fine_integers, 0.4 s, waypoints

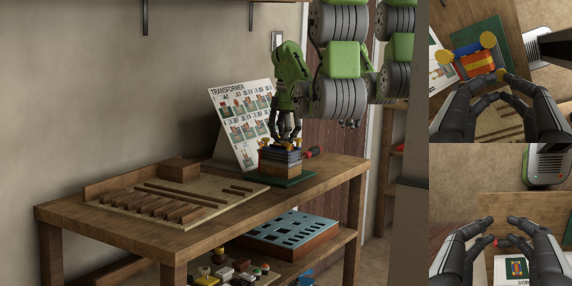R 332 -504 135, 0 0 -100, 0 100 0, 22, tips 18 -19 147, 18 19 147, -18 19 147, -18 -19 146. L 375 -109 140, -1 0 -100, -94 35 1, 9, tips 19 12 146, 18 -13 146, -18 -7 143, -18 6 143. Base. Camera -513 1476 536, 57 -79 -22, -81 -59 2
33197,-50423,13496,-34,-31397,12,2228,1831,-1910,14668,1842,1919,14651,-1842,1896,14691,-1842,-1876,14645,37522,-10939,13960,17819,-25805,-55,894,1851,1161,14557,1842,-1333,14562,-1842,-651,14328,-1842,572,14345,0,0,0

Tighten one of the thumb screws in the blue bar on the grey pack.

33223,-50446,13471,-38,-31402,14,2257,1831,-1988,14626,1842,1954,14658,-1842,1914,14660,-1842,-1892,14705,38537,-12134,13883,4621,-31002,-138,0,1840,246,14155,1842,49,13966,-1842,12,14012,-1842,-88,14026,3,-18,-1
